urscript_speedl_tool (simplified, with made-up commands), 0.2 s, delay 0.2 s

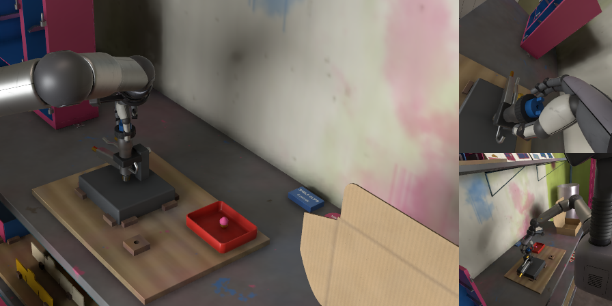R -189 815 1437, -1 100 -1, -26 0 97, 56, tips 12 5 105, 20 73 105, 5 73 106, -8 33 54. Base. Camera 1003, 2 51 86, 100 -4 0

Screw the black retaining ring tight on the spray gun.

speedl(in_tool([0.001, 0.000, 0.003, 0.02, -0.01, -1.80]), a=5)
rq_move(81)
set_thumb([0.000, 0.000, 0.000])
set_index([0.000, 0.000, 0.000])
set_middle([0.000, 0.000, 0.000])
set_ring([0.000, 0.000, 0.005])
set_base([0.000, 0.000, 0.00])
